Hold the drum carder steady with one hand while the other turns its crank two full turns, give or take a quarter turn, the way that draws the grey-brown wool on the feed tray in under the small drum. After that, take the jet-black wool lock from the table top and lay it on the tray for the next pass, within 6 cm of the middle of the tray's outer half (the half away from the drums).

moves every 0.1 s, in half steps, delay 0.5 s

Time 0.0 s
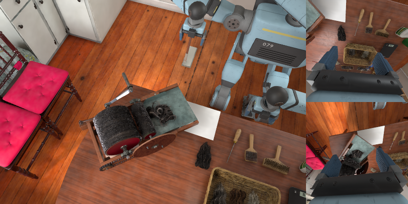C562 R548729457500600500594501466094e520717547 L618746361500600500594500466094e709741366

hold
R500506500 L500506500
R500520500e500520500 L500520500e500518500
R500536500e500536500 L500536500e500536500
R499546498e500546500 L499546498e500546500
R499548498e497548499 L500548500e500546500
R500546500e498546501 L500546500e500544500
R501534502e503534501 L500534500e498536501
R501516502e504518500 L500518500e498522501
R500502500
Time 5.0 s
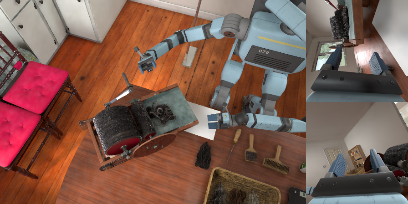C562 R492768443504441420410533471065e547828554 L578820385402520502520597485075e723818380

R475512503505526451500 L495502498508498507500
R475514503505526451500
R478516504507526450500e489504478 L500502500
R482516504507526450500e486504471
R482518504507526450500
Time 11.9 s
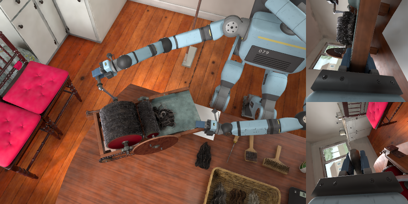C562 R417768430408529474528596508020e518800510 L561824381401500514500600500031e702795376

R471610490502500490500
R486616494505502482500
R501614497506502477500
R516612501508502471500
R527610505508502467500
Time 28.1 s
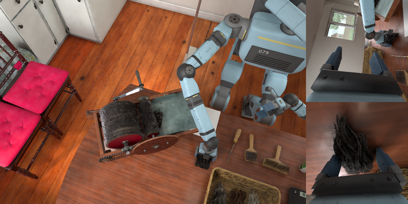C562 R575854344496599486596500472094e544767435 L639782382407501462501600500075e755850409

R500500500500500500490
R500500500500500500490
R500500500500500500490
R500500500500500500490
R500500500500500500490
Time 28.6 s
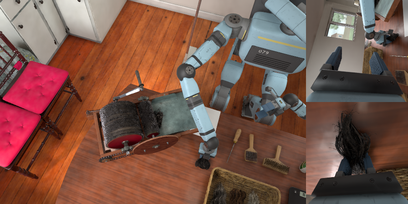C562 R575854344496599486596500472044e544767435 L639782382407501462501600500075e755850409

R500500500500500500490
R500500500500500500490
hold
R500500500500500500490
R500500500500500500490
R500500500500500500490
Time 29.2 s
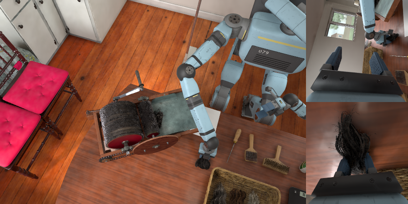C562 R575854344496599486596500472034e544767435 L639782382407501462501600500075e755850409

R500500500500500500490
hold
R500500500500500500493
R500500500500500500493
hold
hold
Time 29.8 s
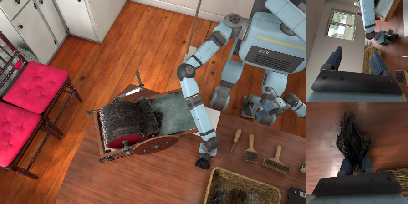C562 R575854344496599486596500472022e544767435 L639782382407501462501600500075e755850409

hold
hold
hold
hold
hold
hold
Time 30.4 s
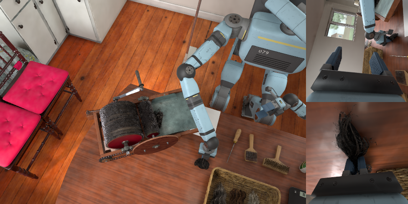C562 R575854344496599486596500472008e544767435 L639782382407501462501600500075e755850409

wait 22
R501478502
R503454505e490470507
R502432508e486458512
R503422510e484452517
R502416508e486452516
R502416508e487456515
R502416508500500500500e488454517
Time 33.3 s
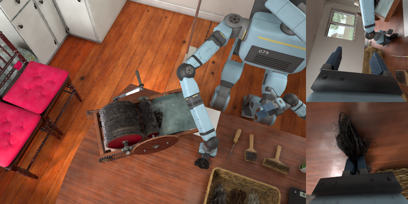C562 R575852344496599486596500472008e543766436 L639782382407501462501600500075e755850409

R503416510
R503420510
R502430508500500500500
R502458504
R501486502
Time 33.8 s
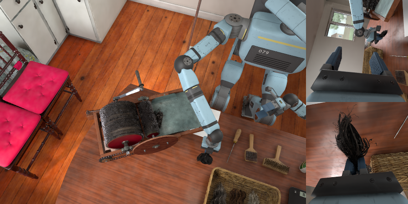C562 R576829347496599486596500472008e539751441 L639782382407500462501600500075e755850409

hold
hold
R490478525500506500500
R481454552500514500500e471464545
R472450570500524500500
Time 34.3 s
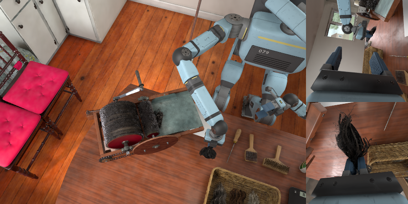C562 R577812349496599485596500472008e537745444 L639782382407500462501600500075e755850409

R467460574500532500500 L500500500
R465470573502536499500
R463476569502538499500
R465484564502538499500
R465490560502536499500e477488553
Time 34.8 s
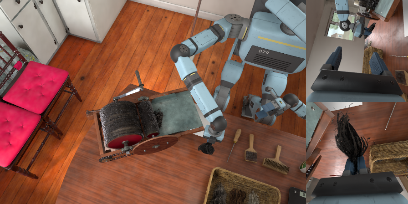C562 R574807354495599485594500467008e534741449 L639782382407501462501600500075e755850409

R465494555502536499500 L500500500
R464494553500536500500
R463500552500536500500
R462506550502536499500
R460512546502536499500
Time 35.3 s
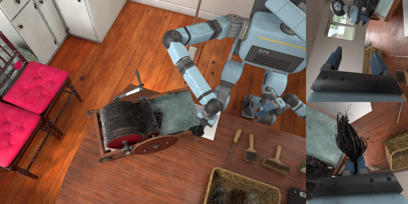C562 R565799373491599488579500438007e524736466 L639782382407500462501600500075e755850409

R459520544500536500500e485508543
R455536544501534502500e486514540
R455552540502530499500e487520537
R467562527502518499500
R482560513
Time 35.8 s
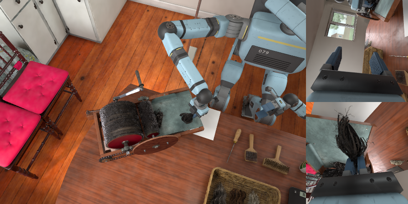C562 R554799389487599492550500413007e517737483 L639782382407500462501600500075e755850409

R493552504
R498540501
R502524499
hold
hold
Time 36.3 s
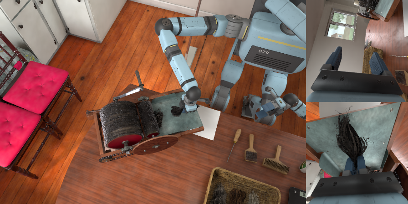C562 R543811399486599496527500404007e514742490 L639782382407501462501600500075e755850409

hold
R500500500500500500540
R500500500500500500540
R500500500500500500540
R500500500500500500540
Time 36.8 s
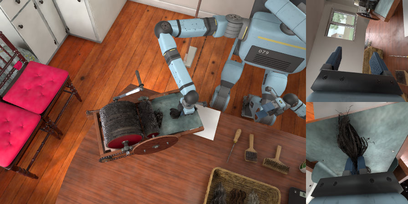C562 R543819399486599496527500404007e514745489 L639782382407501462501600500075e755850409

R500500500500500500530
hold
R501496502
R504478503
R510456502
R517434503499500503500e504470507
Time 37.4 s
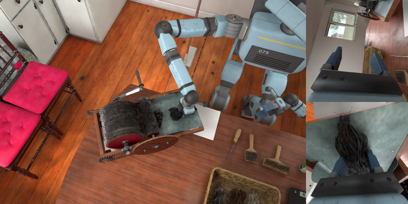C562 R543819399486599496527500404059e514745489 L639782382407501462501600500075e755850409

R523420506498500505500
R529416508495500513500
R530418507495500522500
R533430508494500521500
R530444507496502515500e510466493
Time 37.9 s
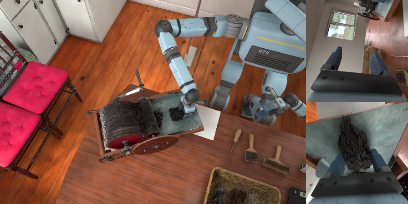C562 R544814399486599496527500404070e514743490 L639782382407501462501600500075e755850409

R516470505
R505492502501500502500
R500502500
hold
hold
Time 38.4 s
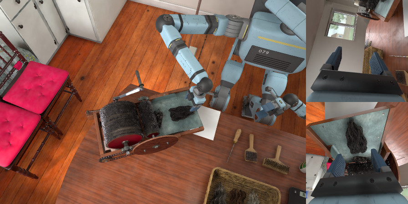C562 R553791402471595492527500404070e516732491 L639782382407500462500600500075e755850409

hold
hold
hold
hold
hold
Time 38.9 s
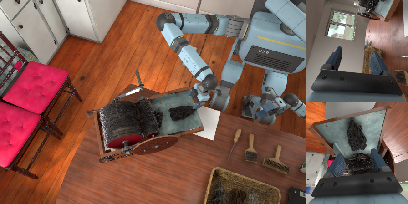C562 R554788402469595492527500404070e517731490 L639782382407501462501600500075e755850409

hold
hold
hold
hold
hold
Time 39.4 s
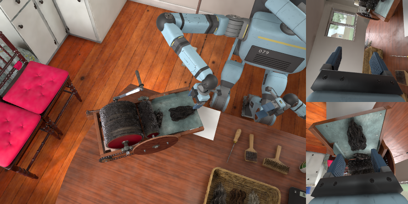C562 R554788402469595492527500404070e517731490 L639782382407501462501600500075e755850409

done
